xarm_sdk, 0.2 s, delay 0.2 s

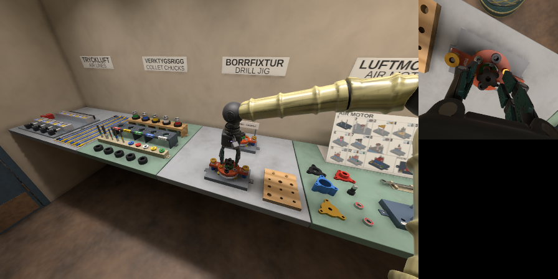R 672 -122 107, 0 0 -100, 25 97 0, 54. Base. Head -2 31. Camera 140 -4 536, 86 -4 -51, -4 -100 0
arm.set_servo_cartesian([671.8, -122.1, 106.7, -179.9, -0.1, 165.5])
arm.set_gripper_position(412)
base.move(0.0, 0.0, 0.0)
head.move(-2.4, 30.8)

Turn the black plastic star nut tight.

arm.set_servo_cartesian([671.8, -121.8, 106.5, -180.0, -0.5, 209.1])
head.move(-2.3, 30.8)
